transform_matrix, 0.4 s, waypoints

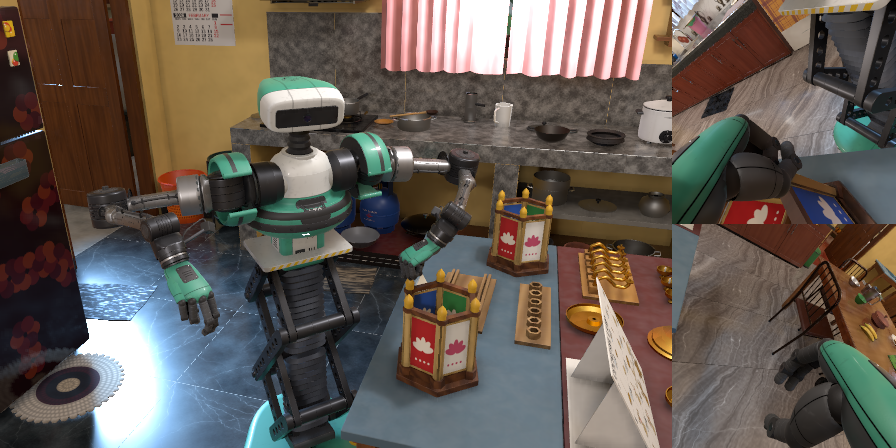R 394 -402 331, 0 0 -100, 96 26 0, 34, tips 15 22 124, 24 71 125, 6 71 125, -10 40 66, -21 39 60. L 308 190 227, 2 -2 -100, 30 95 -2, 0, tips 35 -65 102, 21 -42 64, 5 -40 62, -10 -38 57, -22 -37 55. Base. Camera 1491 -624 1031, -82 41 -40, 45 89 -2
right matrix: -0.262 0.965 -0.001 0.394 0.965 0.262 -0.002 -0.402 -0.001 -0.001 -1.000 0.331; gripper: 0.034; thumb: 0.015 0.022 0.124; index: 0.024 0.071 0.125; middle: 0.006 0.071 0.125; ring: -0.010 0.040 0.066; little: -0.021 0.039 0.060
left matrix: -0.953 0.302 0.018 0.308 0.302 0.953 -0.022 0.190 -0.024 -0.016 -1.000 0.227; gripper: 0.000; thumb: 0.035 -0.065 0.102; index: 0.021 -0.042 0.064; middle: 0.005 -0.040 0.062; ring: -0.010 -0.038 0.057; little: -0.022 -0.037 0.055
base: 0.000 0.000 0.000

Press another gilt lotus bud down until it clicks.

right matrix: -0.262 0.965 -0.004 0.397 0.965 0.262 -0.003 -0.400 -0.002 -0.005 -1.000 0.331; gripper: 0.035; little: -0.021 0.039 0.059
left matrix: -0.954 0.300 -0.007 0.309 0.300 0.954 0.003 0.193 0.008 0.001 -1.000 0.229; thumb: 0.034 -0.065 0.102; middle: 0.006 -0.041 0.066; ring: -0.011 -0.038 0.060
